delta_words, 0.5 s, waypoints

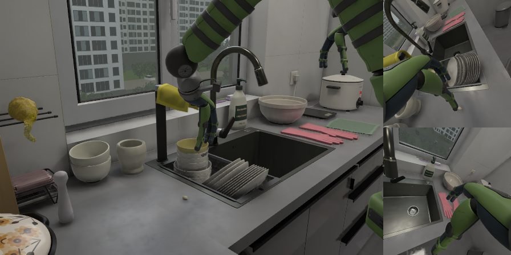R 500 108 1100, 0 100 0, -12 0 99, 118, tips 15 -28 141, 23 110 144, 6 110 144. L 33 293 825, -2 100 -4, -44 -5 -90, 61, tips 15 -2 145, 23 -77 144, 6 -78 144. Camera 474, 0 29 96, 100 0 0

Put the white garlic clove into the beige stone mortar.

R right 0 L left 50 down 134 near 4 tipnear 1 cw 19 tipleft 1 close 2t500498500i500499500m500500500
